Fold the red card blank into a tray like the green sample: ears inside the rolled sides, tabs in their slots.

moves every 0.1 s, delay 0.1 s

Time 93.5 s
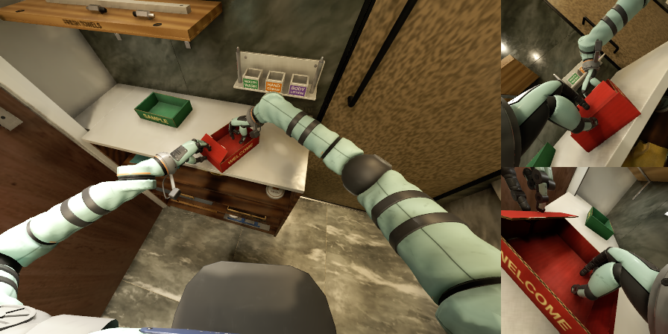C557 R491622355484598491418492556012t512522604i513557606m505537563e566583292 L469611331539579546449561439010t513478604i513446605m505463562e383591249

L504503504487500511500i499496501
L503502503486500512500
L503501503486500512500
L503502502486500513500
L503503502485500512500i500500499
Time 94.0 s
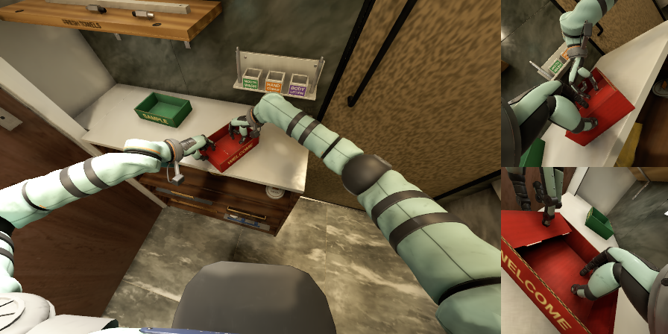C557 R491622355484598491418492557012t513522604i513557606m505537563e566583292 L470614332521595525439532428013t513478604i512441606m505463562e383578265

L502503502486500511500
L502504501487501511500i500501499
Rt499490502 L500507499491501508500i500501500
L498509498494500505500
L499507500492500507500i500501501
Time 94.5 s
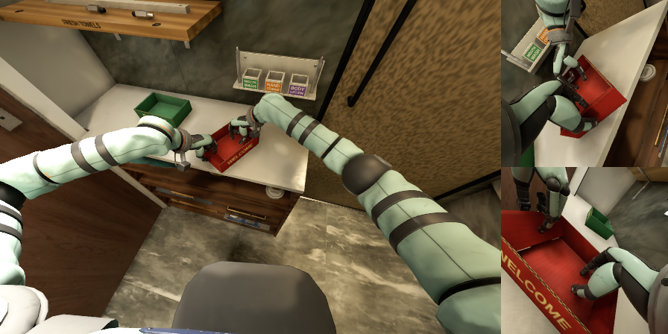C557 R490622355484598491418492557012t513523604i513557606m505537563e565583292 L469617332503600503435505424012t513478604i512442605m505464562e388571276

L502503502488500510500
L503505502488500510500i500502500
L501508500490500509500i500503500
L500505499494500505500m500500502
Rt499489501 Lm500500503
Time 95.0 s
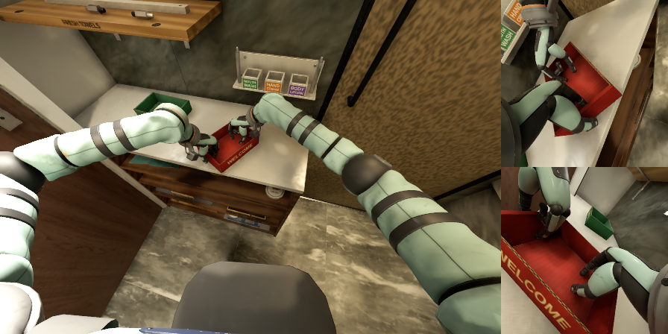C557 R490622355484598491418492557011t513523605i513557606m505537563e565583292 L469620332487598485436480426012t513478604i512442606m505463561e395568284

Rt498489501 Li501503500
hold
Rt498489501 Lt500498500
Lt500496500i500503499
Rt498488501 Lt500496500m500501500
